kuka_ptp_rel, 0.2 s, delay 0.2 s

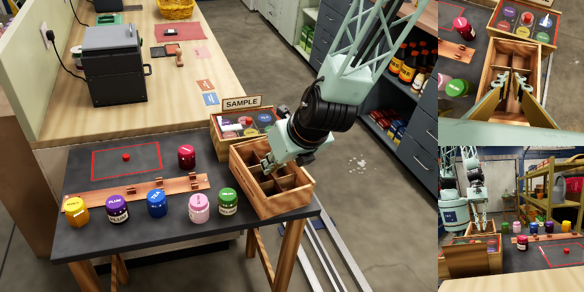R joints -42 42 125 -127 19 158, 650 439 82, 48 8 -88, 16 -99 0, 13. Torso joints 164. Base. Camera 7 737 740, 75 -17 -64, -22 -98 0

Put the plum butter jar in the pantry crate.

PTP_REL {A1 -1.45, A2 -0.95, A3 -2.77, A4 12.88, A5 -2.79, A6 -16.27}
GRIP(53.0)
